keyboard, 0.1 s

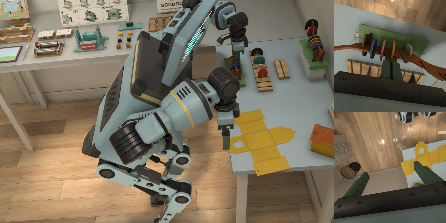R 70 941 815, 0 100 0, 2 0 100, 110. L 196 1179 1466, 1 100 0, 0 0 100, 3. Base. Camera 1268, -9 71 70, 99 12 0

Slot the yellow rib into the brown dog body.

L> z10
